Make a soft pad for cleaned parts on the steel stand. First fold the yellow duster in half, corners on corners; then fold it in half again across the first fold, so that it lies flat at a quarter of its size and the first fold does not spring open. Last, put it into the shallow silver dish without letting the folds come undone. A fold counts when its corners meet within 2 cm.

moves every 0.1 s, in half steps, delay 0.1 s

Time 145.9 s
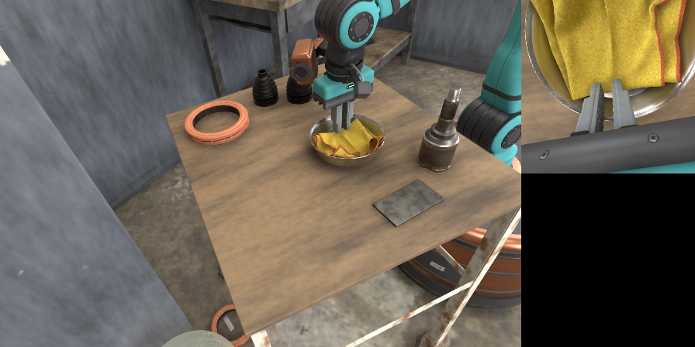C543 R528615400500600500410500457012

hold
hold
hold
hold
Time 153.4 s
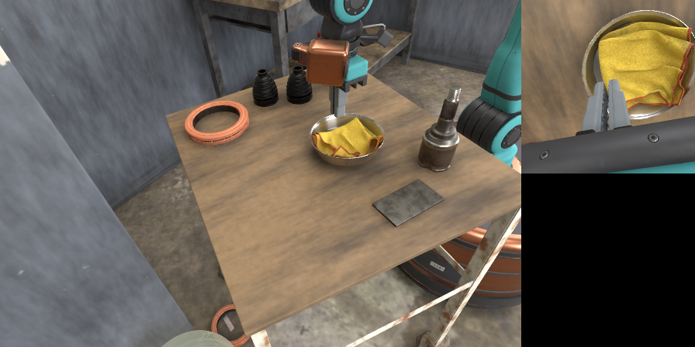C543 R526603398500600500545500410006

R536480477498450499503
R536484474498450499500
R537486472498450499504
R537492472500450500500
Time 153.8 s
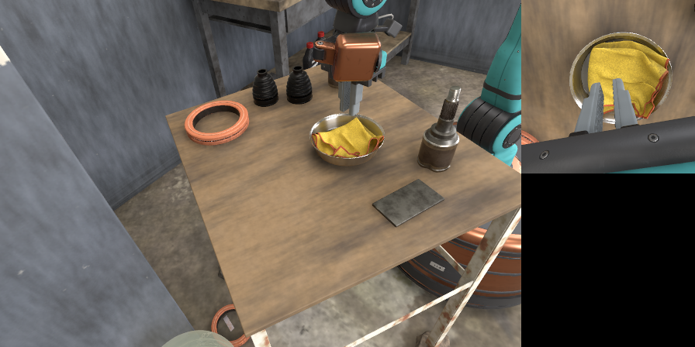C543 R531600395500600500567500426013

R538496471500450500503
R538498468500450500500
R539500466500450500504
R539502466498450499500
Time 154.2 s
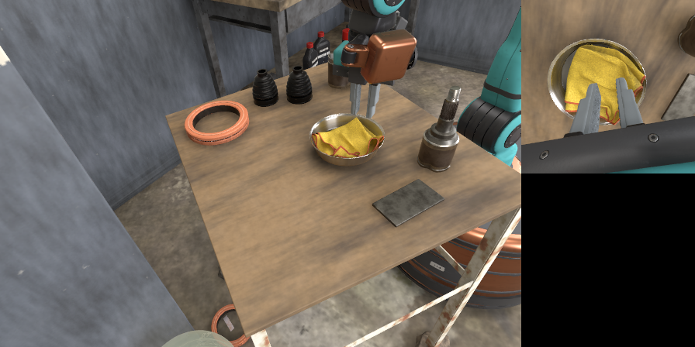C543 R537600390500600500585500447020

R538502468498452499500
R527502475498466499500
hold
R506498495500492500500
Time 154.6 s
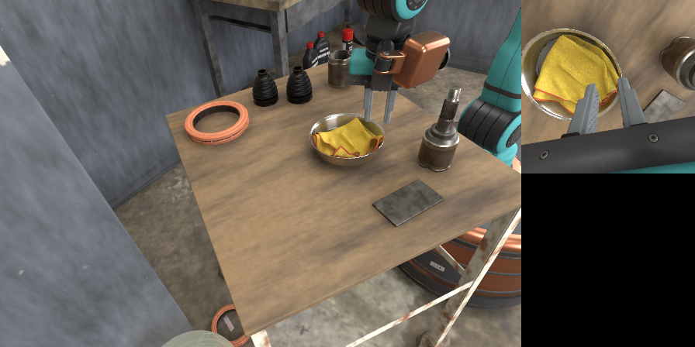C543 R542600385500600500595500470024

R503498500
hold
hold
R496502495500516500500
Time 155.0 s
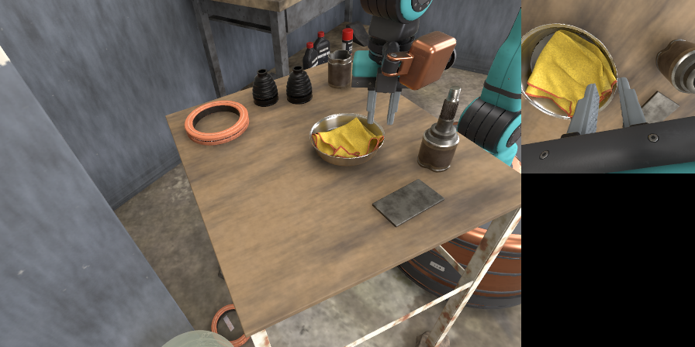C543 R543600384500600500596500473024

R491508489500530500500
R487512483500542500500
R486514482500546500500
R489516485500542500500
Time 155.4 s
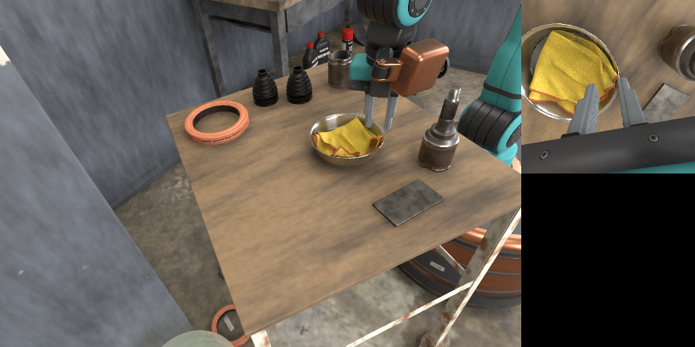C543 R541602382500600500591500459024

R489520487500536500500
R493522493
R497522498499512502500
R500522500
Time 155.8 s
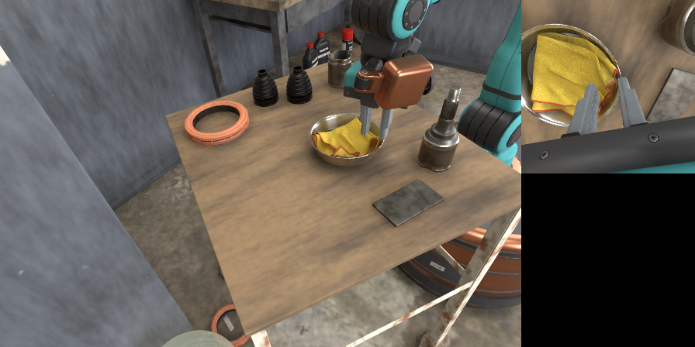C543 R540605380500600500582500443024

R502522501
R502516501
hold
hold
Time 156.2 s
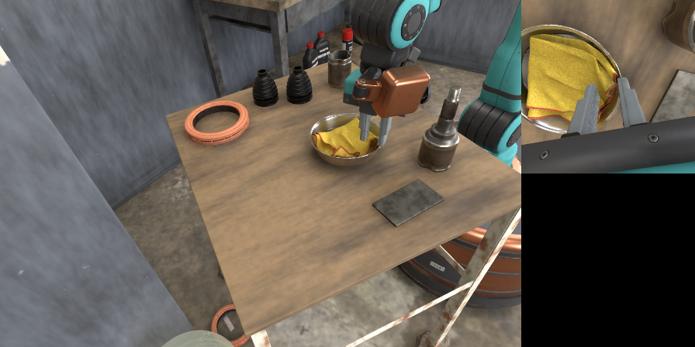C543 R539609380500600500581500442024

hold
hold
R504498498500500500492
R503498495500500500486
R505498493
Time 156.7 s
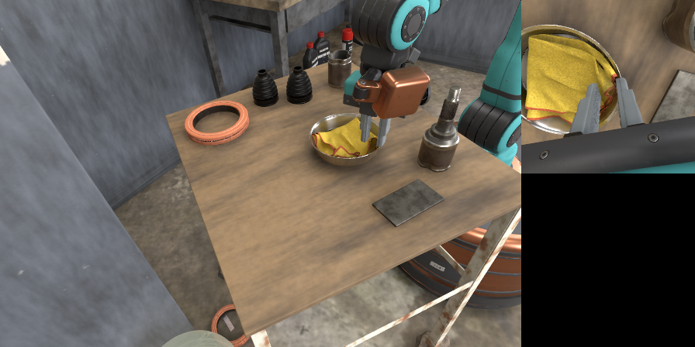C543 R540609380500600500582500442011

R506496495500500500497
R508496496
R508496496500500500497
hold
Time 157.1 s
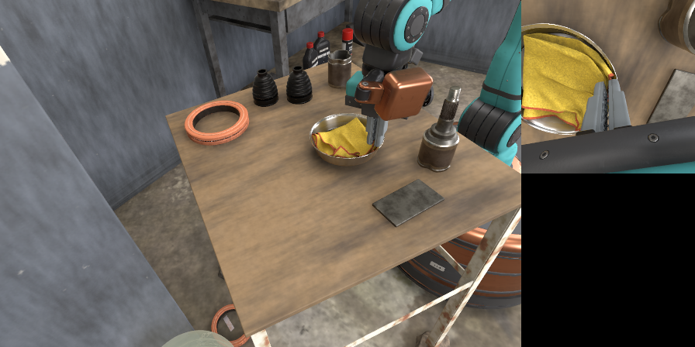C543 R540609378500600500581500442002

R503498500500500500504
hold
R502498501500500500495
hold
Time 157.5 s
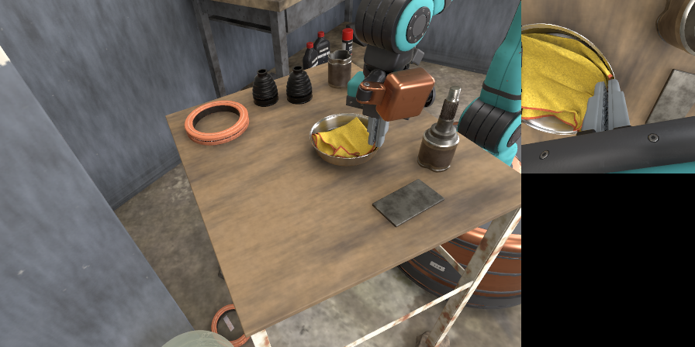C543 R541609378500600500581500442003

R504498501
hold
hold
R502498501
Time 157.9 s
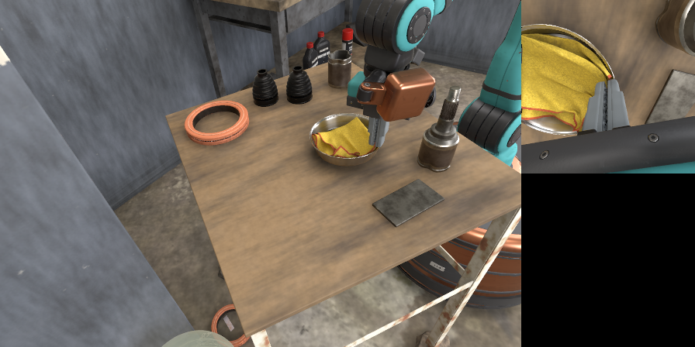C543 R541609378500600500581500442002

R503496502
R504492505
R505488506
R507488507
R509488509
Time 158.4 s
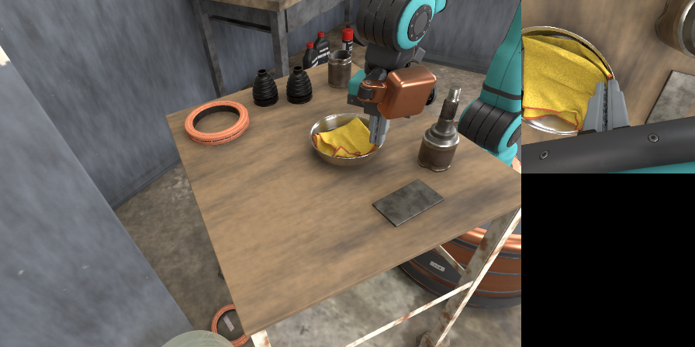C543 R541608379500600500581500442002

R510490510
R509492509
R507494507
hold
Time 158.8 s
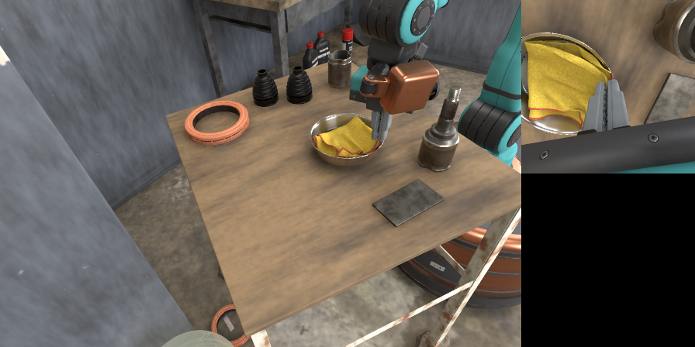C543 R542607380500600500581500442002

hold
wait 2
R499492502
R498488503
R497484505
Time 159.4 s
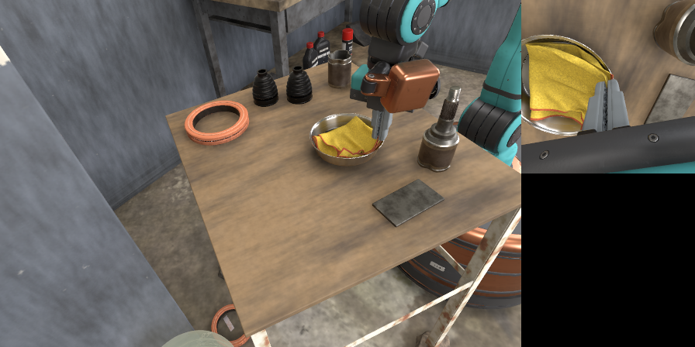C543 R542607380500600500581500442002

R497482505
R497482505
R497482505
R498486503
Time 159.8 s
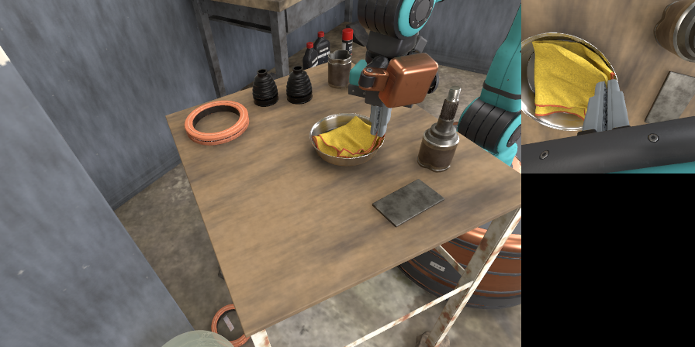C543 R542604381500600500581500442002

hold
hold
hold
hold
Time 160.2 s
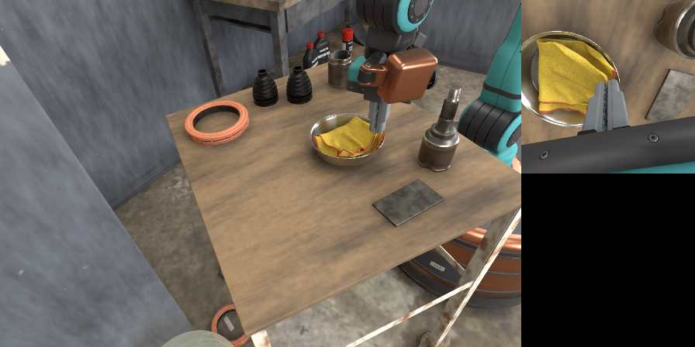C543 R541603381500600500581500442002

R507496505
R510494507
R513492509
R514492508
R511494508
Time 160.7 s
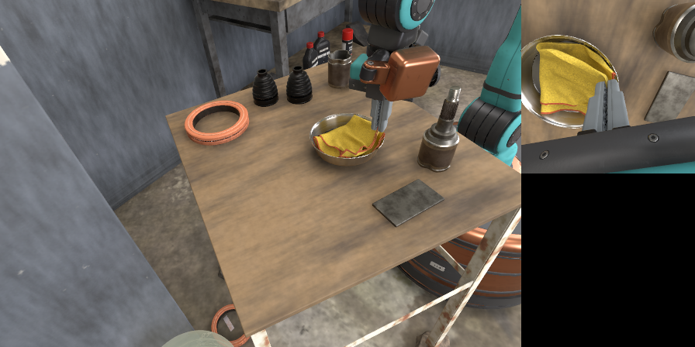C543 R542602382500600500581500442002

hold
R505496503
hold
hold
R499496504500506500500
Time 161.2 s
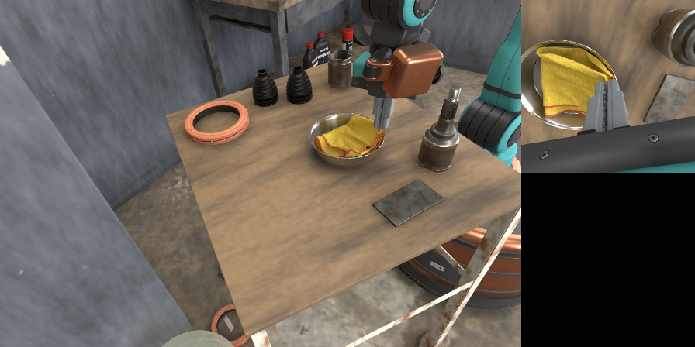C543 R543602382500600500581500442002

R499494509500510500500
R496492512500514500500
R495490514500516500500
R495490514500518500500
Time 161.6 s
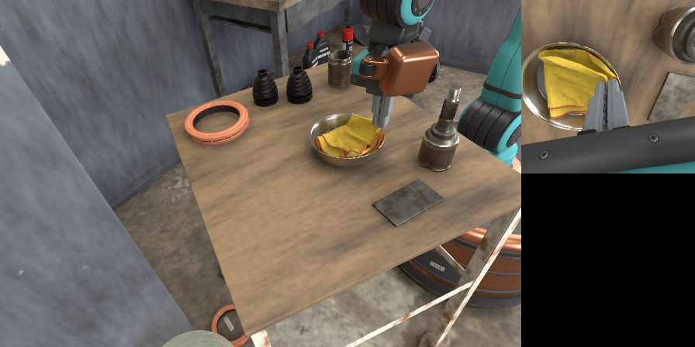C543 R543601383500600500578500438002

R496492512499516502500
R499494509499512502500
hold
hold
